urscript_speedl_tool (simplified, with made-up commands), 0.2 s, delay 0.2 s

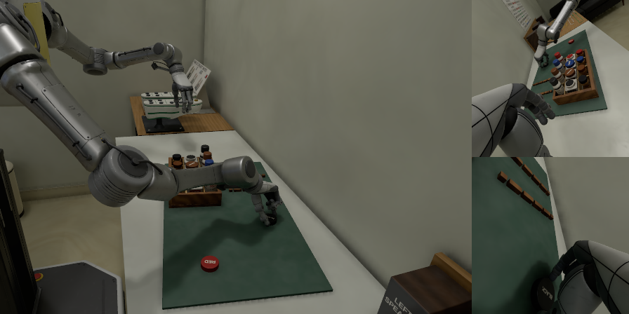R 156 611 857, 37 91 -20, 49 0 87, 32, tips 13 18 134, 16 84 136, 7 47 80, -11 44 71. L -210 425 1369, 0 100 0, -64 0 77, 60, tips 12 -13 134, 26 -89 136, 7 -89 135, -11 -44 71. Base. Camera 636, 3 43 90, 100 -7 0

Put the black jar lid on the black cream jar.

right: speedl(in_tool([0.002, 0.002, 0.001, 0.00, 0.00, 0.00]), a=5)
right: rq_move(226)
right: set_thumb([0.001, 0.005, 0.002])
right: set_index([0.000, -0.010, 0.000])
right: set_middle([0.000, 0.000, 0.000])
right: set_ring([0.000, 0.000, 0.000])
left: speedl(in_tool([0.000, 0.000, 0.000, 0.00, 0.00, 0.00]), a=5)
left: rq_move(108)
left: set_thumb([0.000, 0.000, 0.000])
left: set_index([0.000, 0.000, 0.000])
left: set_middle([0.000, 0.000, 0.000])
left: set_ring([0.000, 0.000, 0.000])
set_base([0.000, 0.000, 0.00])
